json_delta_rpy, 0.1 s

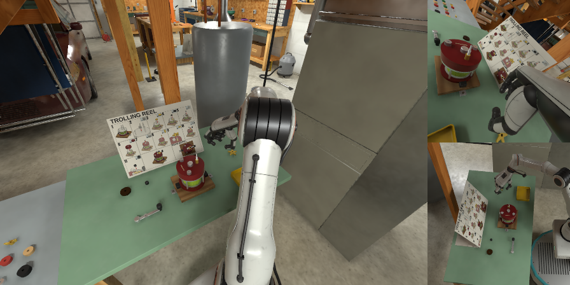R 579 -313 113, 1 4 -100, 81 59 3, 27, tips 23 32 155, 24 100 156, 8 62 106, -14 57 94, -30 55 84. Base. Camera 12 107 722, 64 -43 -63, -56 -83 0

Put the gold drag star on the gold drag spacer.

{"arm": {"position": {"x": 5.0, "y": -19.4, "z": -11.6}, "rotation": {"roll": 0.1, "pitch": 0.0, "yaw": 1.6}}}
